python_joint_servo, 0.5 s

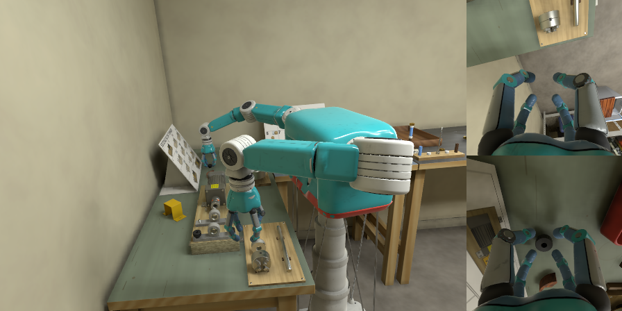R joints 63 82 -89 52 -66 69 32, 430 -680 16, -1 0 -100, -61 79 0, 42, tips 0 -27 123, 27 0 123, 0 27 123, -27 0 123. L joints 97 85 -85 114 -72 86 -108, 404 339 205, 0 0 -100, -91 -41 0, 42, tips 0 27 123, 28 0 123, 0 -27 123, -28 0 123. Torso joints 459. Base. Camera 501 958 634, -12 -93 -33, -98 16 -8
right.servo_j([1.101, 1.423, -1.560, 0.912, -1.158, 1.196, 0.556])
right.gripper.move(0.042)
right.move_thumb(0.000, -0.027, 0.123)
right.move_index(0.027, 0.000, 0.123)
right.move_middle(0.000, 0.027, 0.123)
right.move_ring(-0.027, 0.000, 0.123)
left.servo_j([1.700, 1.479, -1.484, 1.995, -1.253, 1.506, -1.881])
left.gripper.move(0.042)
left.move_thumb(0.000, 0.027, 0.123)
left.move_index(0.028, 0.000, 0.123)
left.move_middle(0.000, -0.027, 0.123)
left.move_ring(-0.028, 0.000, 0.123)
torso.move(0.459)
base.move(0.000, 0.000, 0.000)

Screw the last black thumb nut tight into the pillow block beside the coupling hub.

right.servo_j([1.091, 1.413, -1.560, 0.903, -1.156, 1.186, 0.554])
right.gripper.move(0.040)
right.move_thumb(0.000, -0.026, 0.123)
right.move_index(0.026, 0.000, 0.123)
right.move_middle(0.000, 0.026, 0.123)
right.move_ring(-0.026, 0.000, 0.123)
